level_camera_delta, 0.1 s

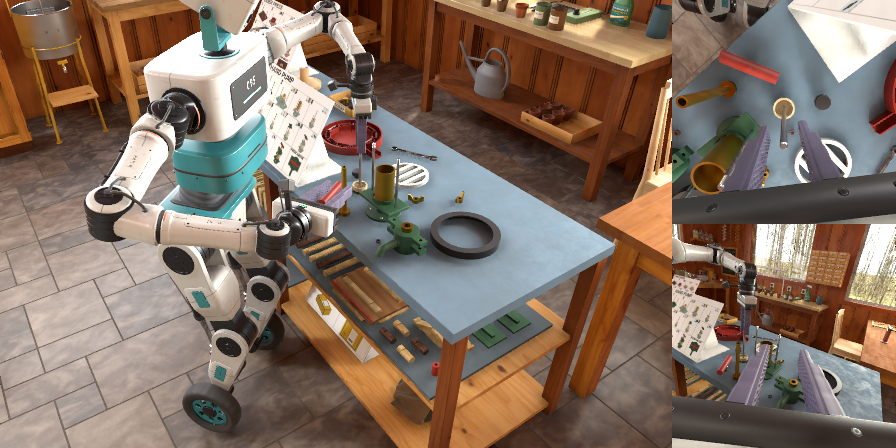R -5 700 1087, 46 14 88, 89 0 -46, 40. L 68 869 1601, 0 100 0, -6 0 100, 40. Base. Camera 1037, -1 59 81, 100 1 0

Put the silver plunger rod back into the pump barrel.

R500500500500500500500 L500500500500500500460 B500500500
